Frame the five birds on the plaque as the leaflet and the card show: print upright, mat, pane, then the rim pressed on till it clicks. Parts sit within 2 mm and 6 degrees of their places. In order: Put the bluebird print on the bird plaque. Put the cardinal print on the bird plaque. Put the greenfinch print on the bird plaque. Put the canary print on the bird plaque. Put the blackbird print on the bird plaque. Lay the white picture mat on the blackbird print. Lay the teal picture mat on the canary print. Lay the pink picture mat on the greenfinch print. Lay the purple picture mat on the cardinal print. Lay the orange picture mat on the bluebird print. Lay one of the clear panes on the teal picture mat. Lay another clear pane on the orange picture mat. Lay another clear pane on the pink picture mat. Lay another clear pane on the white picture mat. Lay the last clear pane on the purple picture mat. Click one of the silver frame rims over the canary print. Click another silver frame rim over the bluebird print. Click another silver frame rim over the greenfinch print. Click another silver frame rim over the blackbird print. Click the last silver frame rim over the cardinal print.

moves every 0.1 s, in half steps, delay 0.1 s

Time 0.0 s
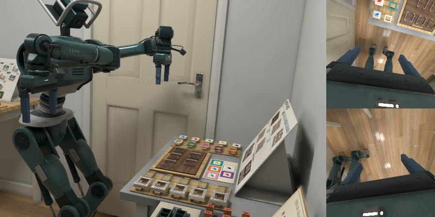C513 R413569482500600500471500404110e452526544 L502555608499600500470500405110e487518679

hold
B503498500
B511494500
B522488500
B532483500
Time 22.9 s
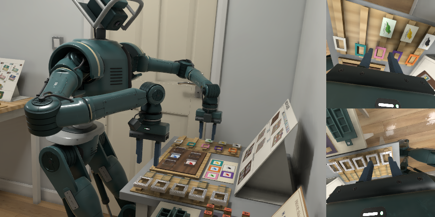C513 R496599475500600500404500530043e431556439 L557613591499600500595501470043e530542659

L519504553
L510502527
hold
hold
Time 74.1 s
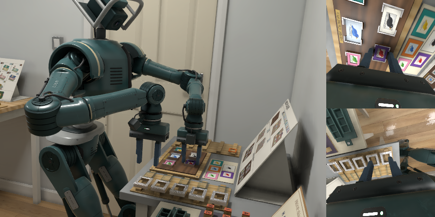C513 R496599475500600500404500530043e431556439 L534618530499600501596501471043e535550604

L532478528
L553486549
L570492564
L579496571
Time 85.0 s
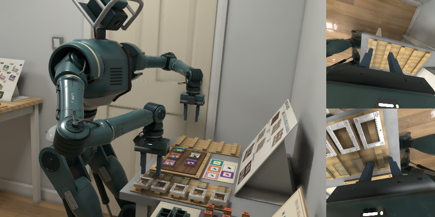C513 R499620501500600501405500531043e445571448 L539600616499600500596501471043e509537684

hold
hold
hold
hold
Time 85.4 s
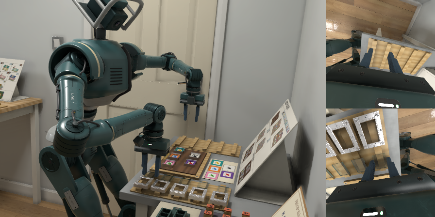C513 R499620501500600501405500531033e445572448 L539600616499600500596501471043e509537684

R500498500500500500494
hold
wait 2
R500486500
R500472502
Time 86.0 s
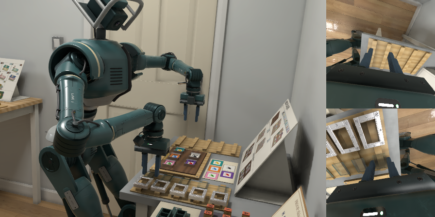C513 R499620501500600501405500531033e445571448 L539600616499600500596501471043e509537684

R507468518
R519474539
R531484568e578504533
R540490588e601490542
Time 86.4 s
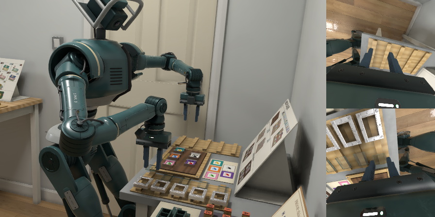C513 R500614505500600501405500531033e451572450 L539600616499600500596501471043e509537684

R546494597e608484551
R547498599e600488564
R545500599e587496572
R545500599e583486577
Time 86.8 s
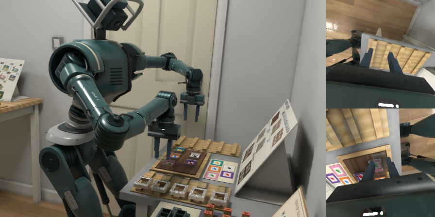C513 R509612525500600500405500531033e472570460 L539600616499600500596501471043e509537684

R547500599500498498500e575486581
R547500599e564494586
R547502601
R544506595
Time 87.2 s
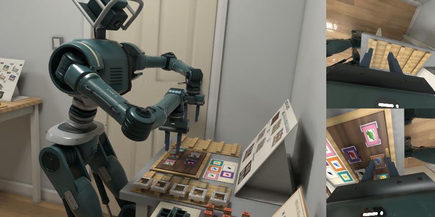C513 R519612547500600500405500530033e488568478 L539600616499600500596501471043e509537684

R535506578
R523506553
R512504525
hold
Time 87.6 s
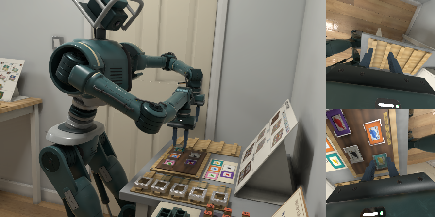C513 R526614563500600500405500530033e496567495 L539600616499600500596501471043e509537684

hold
R500500500
hold
R498504502
